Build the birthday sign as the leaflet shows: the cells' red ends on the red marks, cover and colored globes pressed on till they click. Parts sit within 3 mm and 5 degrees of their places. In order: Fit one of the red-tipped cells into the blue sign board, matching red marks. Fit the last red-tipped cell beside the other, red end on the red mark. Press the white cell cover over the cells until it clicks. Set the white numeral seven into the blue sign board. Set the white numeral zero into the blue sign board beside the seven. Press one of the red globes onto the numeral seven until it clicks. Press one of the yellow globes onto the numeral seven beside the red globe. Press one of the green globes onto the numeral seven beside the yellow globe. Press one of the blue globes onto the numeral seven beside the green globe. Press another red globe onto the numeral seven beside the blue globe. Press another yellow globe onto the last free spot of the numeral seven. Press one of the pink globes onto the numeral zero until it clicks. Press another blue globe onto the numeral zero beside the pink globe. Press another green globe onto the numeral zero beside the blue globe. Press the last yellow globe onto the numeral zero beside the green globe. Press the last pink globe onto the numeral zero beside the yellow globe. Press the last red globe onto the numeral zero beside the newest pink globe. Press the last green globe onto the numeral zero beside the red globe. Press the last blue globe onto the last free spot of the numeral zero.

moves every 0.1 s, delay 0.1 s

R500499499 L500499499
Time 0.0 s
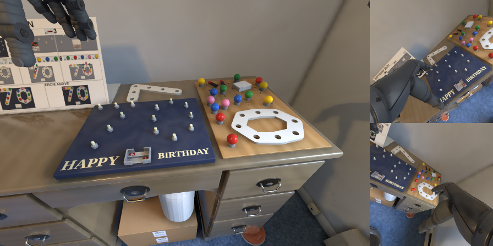C540 R543501274500600500502500600096t515488623i521606624m504606625r487607622l472604602e607497242 L464511303500600500498500400096t515512623i521394624m504394625r487393622l472396602e401506256 E502515

R500495497 L500494497e502502505
R500486495501500500500e500489497 L500485495501500500500e506501511
R500476493502500500500e499480495 L500475494502500500500e509496513
R499470494e498476497 L500469495e512491512
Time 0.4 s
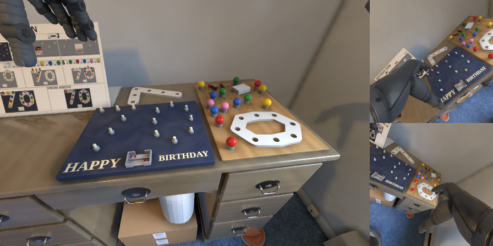C539 R543501275500600501502499600096t515488623i521606624m504606625r487607622l472604602e607499243 L464511304500600501498501400096t515512623i521394624m504394625r487393622l472396602e402510260 E502515

R500471497e497477500 L500471497e513489509
R500475501e497480501 L500476501e510487505
R500481503e499483501 L500482503e506487501
R500485504499500500500e500484501 L500486503499500500500e504487499
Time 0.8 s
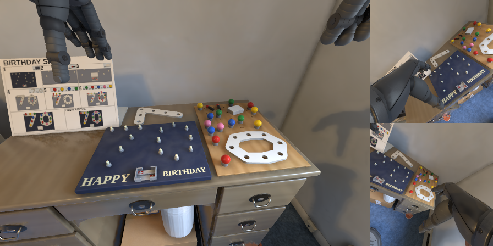C534 R543505284500600501502499600096t515488623i521606624m504606625r487607622l472604602e606504252 L464515314500600502498502400096t515512623i521394624m504394625r487393622l472396602e407520273 E502515

R500491504499500500500e503488500 L500492503499500500500e500490498
R500498503e503496502 L500499503
L500502502
hold
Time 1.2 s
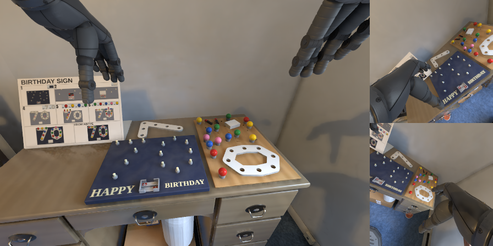C531 R543513293500600500502500600096t515488623i521606624m504606625r487607622l472604602e606509259 L465523322500600500498500400096t515512623i521394624m504394625r487393622l472396602e407526279 E502515

R500498499 L500498499500500500500
hold
L500497497
B505496507
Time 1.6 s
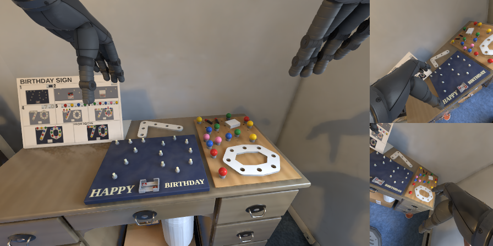C532 R543513292500600500502500600096t515488623i521606624m504606625r487607622l472604602e606509259 L465523321500600500498500400096t515512623i521394624m504394625r487393622l472396602e407526279 E502515

B514490521
B525483537
B535477550
B542473560
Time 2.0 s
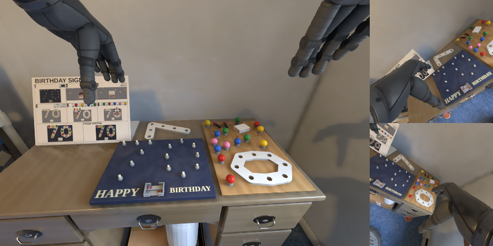C531 R543513293500600500502499600096t515488623i521606624m504606625r487607622l472604602e607510256 L465523322500600500498500400096t515512623i521394624m504394625r487393622l472396602e408526280 E502515

B546470567
R500499499 B547470568
B545471566
B541473561
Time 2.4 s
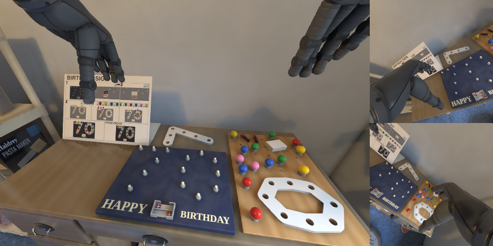C532 R543513293500600500502500600096t515488623i521606624m504606625r487607622l472604602e606509253 L465523322500600500498500400096t515512623i521394624m504394625r487393622l472396602e407526279 E502515

B534478550
B525483537
B514490521
hold
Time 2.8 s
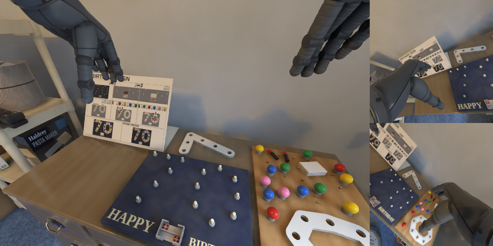C532 R543513292500600500502500600096t515488623i521606624m504606625r487607622l472604602e606509256 L464523321500600500498500400096t515512623i521394624m504394625r487393622l472396602e407525277 E502515

hold
hold
hold
hold
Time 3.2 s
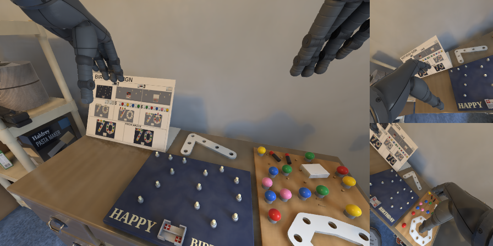C531 R543512292500600501502499600096t515488623i521606624m504606625r487607622l472604602e607509259 L465523321500600500498500400096t515512623i521394624m504394625r487393622l472396602e408526279 E502515

hold
hold
hold
R500499498 L500499499 E495505
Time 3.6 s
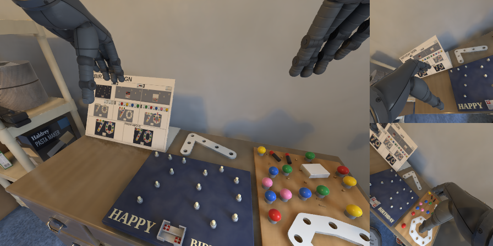C532 R543513292500600500502500600096t515488623i521606624m504606625r487607622l472604602e606509258 L465523321500600500498500400096t515512623i521394624m504394625r487393622l472396602e407526279 E502515

E476525
E452550
E436566
R500499499 E439562
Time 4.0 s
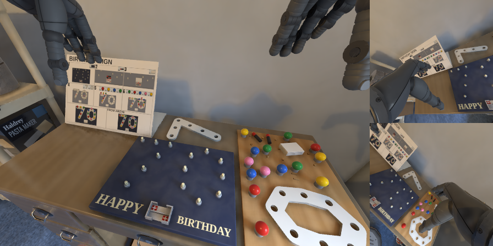C539 R535510297500600500491500600096t515488623i521606624m504606625r487607622l472604602e602507271 L454520317500600500509500400096t515512623i521394624m504394625r487393622l472396602e402523268 E495522

E460541
hold
hold
hold
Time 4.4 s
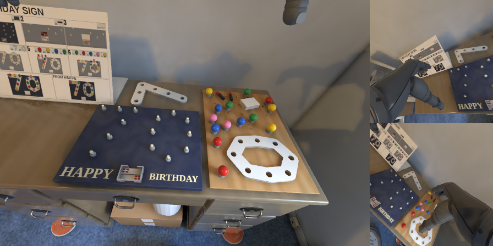C548 R523506304500600500474500597096t515488623i521606624m504606625r487607622l472604602e593503289 L439516309500600500526500403096t515512623i521394624m504394625r487393622l472396602e396519252 E485532

L500499498
hold
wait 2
Ri499500500m500490500r500497501
Ri497500500m500466493r500476499l501488505
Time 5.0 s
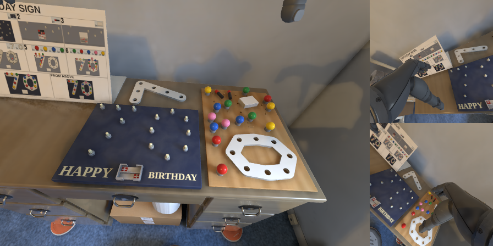C549 R522506304500600500474500597096t515488623i521606624m504606625r487607622l472604602e593503289 L439516309500600500526500404096t515512623i521394624m504394625r487393622l472396602e396519252 E485533

Ri495500500m501446471r501442481l505457504
Ri495500500m502452457r502441455l507438480
Rm501475463r503464451l505452456
Rl503480459
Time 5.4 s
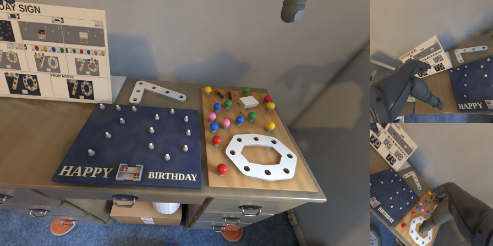C549 R522506304500600500474500597075t515488623i516605624m505551597r489549601l476558604e593503289 L439516309500600500526500404096t515512623i521394624m504394625r487393622l472396602e396519252 E485533

Rm501498493
Rm501500495r500500497l500501492
Rm500500496r500500498
Rr500500498 Lm500502500
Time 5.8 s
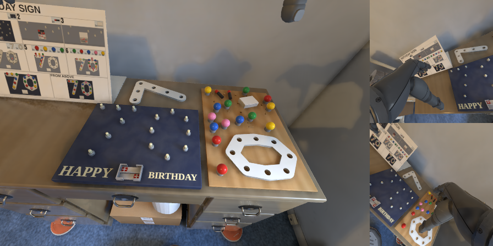C549 R522506304500600500474500597072t515488623i515605624m506543577r490539570l479538562e593503289 L439516309500600500526500404096t515512623i521394624m504394625r487393622l472396602e396519252 E485533

Rr500500498 Li498500500m500519499r500511501l500502501
Li496500500m500544485r500542494l502524507
Li495500500m502554462r502563467l506554496
Rr500501499 Lm502540457r503549448l507560468
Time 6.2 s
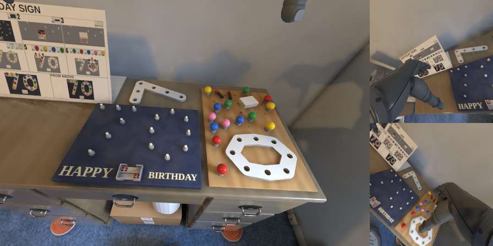C549 R522506304500600500474500597072t515488623i515605624m506544574r490539568l478539560e593503289 L439516309500600500526500404091t515512623i519394624m504418622r487411622l472403606e396519252 E485533

Li498500500m502516470l505537455
Rr500501499 Lr501503481l501510466
Lm500501494l500500486
Lm500500496r500500498l500498495
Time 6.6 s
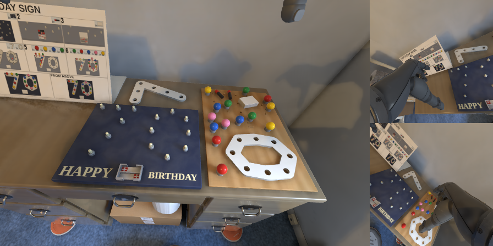C549 R522506304500600500474500597072t515488623i515605624m506544574r490540567l478539560e593503289 L439516309500600500526500404072t515512623i515395624m506456579r490460571l479462566e396519252 E485533

Lm500500497r500499496l500499497
hold
Lr500500498
Lr500500499
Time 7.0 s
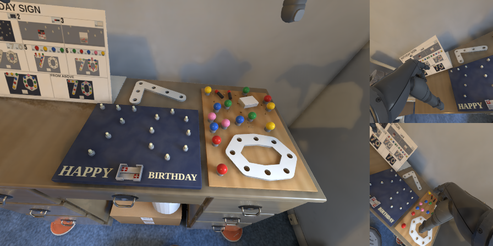C549 R522506304500600500474500597072t515488623i515605624m506544574r490540566l478539560e593503289 L439516309500600500526500404072t515512623i515394624m506456575r490460567l478461560e396519252 E485533

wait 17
R503505504500497500500t500504501i500490502e507504499 L496503499500503500500t500496501i500504501e494502494
R506512511500494500500t500510502i500484502e516509498 L491509498500508500500t500490502i500509502e486504486
R511522521500490500500t500511501i500484501e523521502 L485516497500513500500t500489501i500511501e478508477
R515530529500486500500t500513500i500489500e528532505 L480521497500518500500t500489500i500513496e476516475
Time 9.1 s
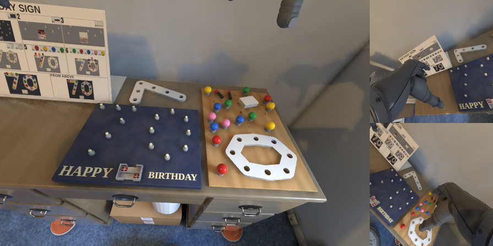C549 R523509306500600500470500595062t515492624i515595626m506544574r490540566l478539560e595504289 L437518309500600500522500402065t515508624i515399625m506456575r490460566l478461560e393520249 E485533

R518539537500482500500t500510500i500489500 L477525497500521500500t500490495i500511492
R520543542500480500500t500511500i500489500 L476527497500522500500t500490489i500512485
R521544543500479500500t500512500i500489500 L476526497500521499500t500488483i499504492
R522544542501479501500t500510500i500488500 L475526496500521499500t500494490i500503493
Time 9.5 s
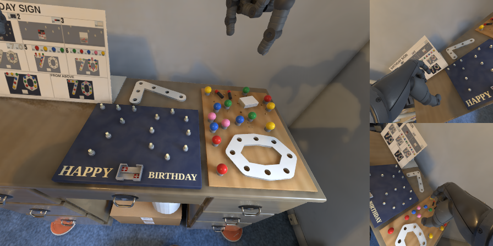C549 R530523320500600500449501586040t515507625i515580626m506544574r490540566l478539560e607519291 L428528308500600500494500400040t516492620i515417616m506456575r490460566l478461560e384528240 E485533

R522545542501479501500t500510500i500494500 L475526496501522500500t500497495i500501498
R522545542501479500500t500509500i500494500 L475527496501522500500t500496501i501507497m500500499r500500499l501500499
R521545543500479500500t500510500 L475527497500522500500t500499498i501501497m500500499r499500500l501500500
R521545543500479500500t500508498i501487497m500500499r500500499l501500499 L475527497500522500500t500496500i501505499m500500499r500500499l500500499
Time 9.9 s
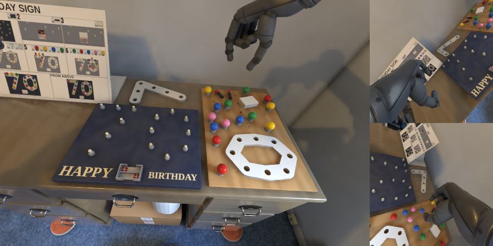C549 R538542338500600500426500567022t515520625i515570626m506543574r490540566l478539560e614535291 L418539307500600500465500406031t516485610i515422610m506456574r490460566l479461560e377539233 E485533

R521545543501479500500t500501500i500498500m501500500r500500499 L475527497500522500500t500490498i501509498m500500497r500500497l500500497
R521545543501479500500t500504499i500496499 L475527496500522500500t500501498i500498499m500500501r500500501l500501500e495514489
R521544542501479500500t501516496i502488496m500500498r500500498l500501498 L475527496500522500500r500500501l500500501
R521545543501479500500t500501500i500503500m499500500r500500501l500500501 L475527496500522500500i499493500
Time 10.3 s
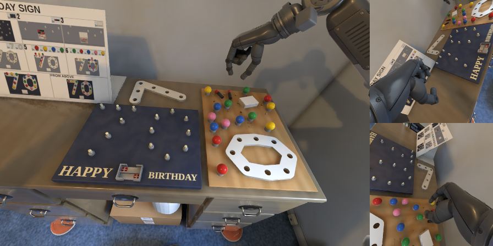C549 R546560356500600499410500543012t515526624i516564625m507543574r490540566l479539559e613545294 L408550306500600500438500421021t516478608i517428607m506456572r490460564l479461558e375546227 E485533

R520543541501480500500i499508502r500500501l500500501 L477525497500521500500t500503500
R519541539501481500500 L479522497500519500500
R516538530501484500500 L484517497500515500500
R512535522501488499500 L489512498500510500500
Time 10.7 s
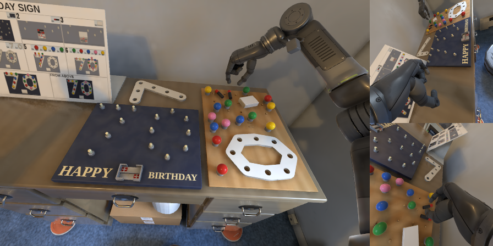C549 R554578373499600499401500516011t515528624i516566625m506543574r490540566l479539560e602550302 L399561304501600500418500442031t516485607i516421607m506456574r490460566l478461559e375551227 E485533

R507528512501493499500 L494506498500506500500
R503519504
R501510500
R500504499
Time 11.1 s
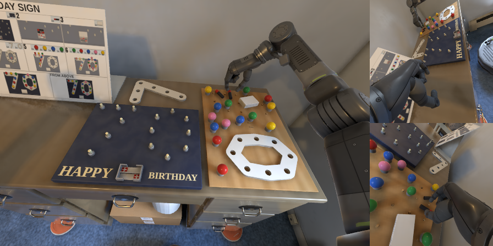C549 R557591379500600499400500505013t515527624i515567626m506543574r490540566l479539560e592553306 L396565304501600500413501451031t516485607i516421607m506456574r490460566l478461559e375552227 E485533

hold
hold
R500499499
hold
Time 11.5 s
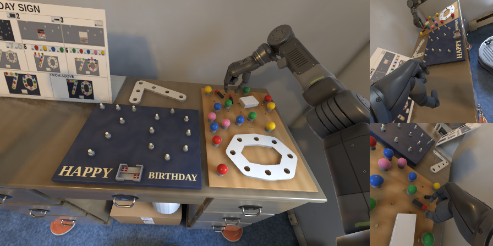C549 R557592379500600500400500505013t515527624i515567626m506543574r490540566l479539560e592554306 L396565304501600500413500451031t516485607i516421607m506456574r490460566l478461559e375552227 E485533

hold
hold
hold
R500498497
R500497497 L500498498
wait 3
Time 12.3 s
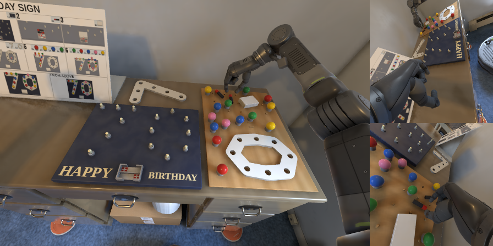C549 R557592379500600500400500505013t515527624i515567626m506543574r490540566l479539560e593554306 L395564304501600500413500451031t516485607i516421607m506456574r490460566l478461559e375552227 E485533

R501490497e500493500
R501483495e503490499
R501487486
R500499478 L501499499
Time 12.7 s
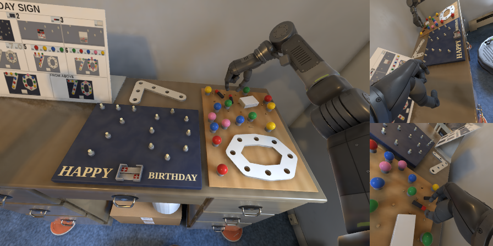C549 R557589378500600500400500505013t515527624i515567626m506543574r490540566l479539560e594552306 L395564304501600500413500451031t516485607i516421607m506456574r490460566l478461559e375552227 E485533

R501509482
R500512492
R500510498
hold
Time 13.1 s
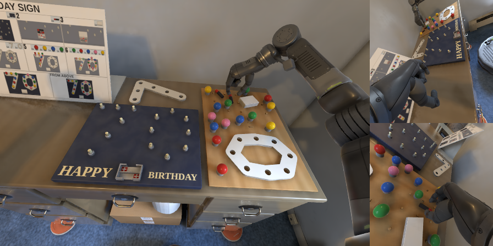C549 R557591372500600500400500505013t515527624i515567626m506543574r490540566l479539560e602555302 L396564304501600500413500451031t516485607i516421607m506456574r490460566l478461559e375552227 E485533

R500500499
hold
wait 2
R500501500500501500500i500499499
R500504500500502500500t501510498i501489497m500500499r500500499l500500499
